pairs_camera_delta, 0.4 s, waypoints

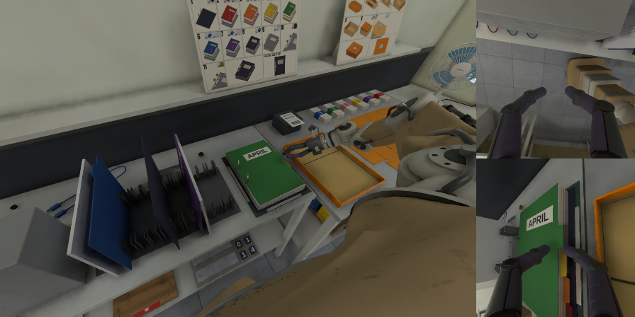R 215 -17 773, -77 31 56, 63 29 72, 21, tips 0 -18 145, 0 19 146. L -509 240 128, 0 70 72, 80 -43 42, 30, tips 0 24 146, 0 -23 147. Base. Head -37 46. Camera 606, 0 -69 -72

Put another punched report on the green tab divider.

R: position x=+3 y=-1 z=+1 rotation rx=+0.2 ry=+0.7 rz=-0.8 grip=-1 thumb thumb_x=+0 thumb_y=+0 thumb_z=+0 index index_x=+0 index_y=-1 index_z=+0 | L: position x=+0 y=+0 z=+0 rotation rx=+0.0 ry=+0.1 rz=-0.1 grip=+1 index index_x=+0 index_y=+0 index_z=+0 | base forward=+0 left=+0 turn_left=+0.0 | head pan=+0.1 tilt=-0.1
